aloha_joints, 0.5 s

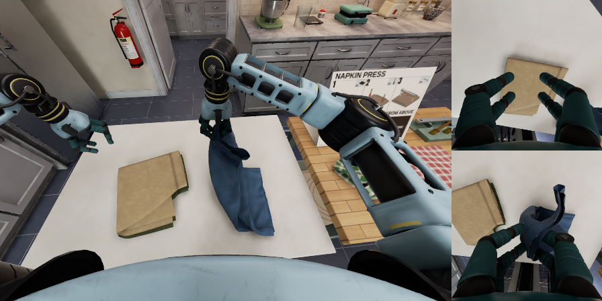R joints 84 10 -73 85 -96 100 -25, 459 37 254, -1 9 -100, 14 -99 -9, 1, tips 19 -10 128, 19 7 129, -19 8 129, -19 -7 129. L joints 78 84 -76 96 -84 85 -43, 456 438 208, 10 -15 -98, 57 -81 18, 38, tips 19 27 131, 19 -27 131, -19 -27 131, -19 27 131. Torso joints 711. Base. Head 0 54. Camera 127 3 621, 58 0 -81, 0 -100 0
[1.358, 1.460, -1.318, 1.683, -1.472, 1.480, -0.743, 0.34, 0.019, 0.027, 0.131, 0.019, -0.027, 0.131, -0.019, -0.027, 0.131, -0.019, 0.027, 0.131, 1.463, 0.180, -1.274, 1.485, -1.672, 1.747, -0.432, 0.00, 0.019, -0.010, 0.128, 0.019, 0.007, 0.129, -0.019, 0.008, 0.129, -0.019, -0.007, 0.129, 0.711, 0.000, 0.000, 0.000, 0.000, 0.949]

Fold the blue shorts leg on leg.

[1.358, 1.460, -1.318, 1.682, -1.471, 1.479, -0.744, 0.34, 0.019, 0.027, 0.131, 0.019, -0.027, 0.131, -0.019, -0.027, 0.131, -0.019, 0.027, 0.131, 1.470, 0.163, -1.277, 1.466, -1.673, 1.751, -0.435, 0.00, 0.019, 0.010, 0.117, 0.019, -0.023, 0.108, -0.019, -0.022, 0.108, -0.019, 0.023, 0.107, 0.712, 0.000, 0.000, 0.000, -0.002, 0.948]
